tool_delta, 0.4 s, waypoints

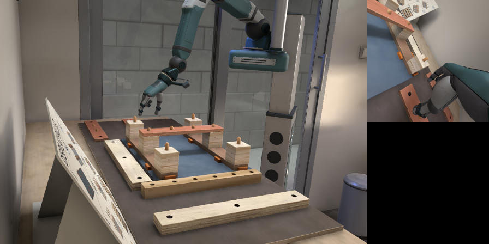R -127 298 1365, -19 98 9, -71 -8 -70, 47, tips 15 4 125, 15 89 126, 6 44 74. Base. Camera 414, 1 24 97, 100 -5 0

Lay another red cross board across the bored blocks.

R392472561513521553501t500500500i500500500m500500500 B500500500
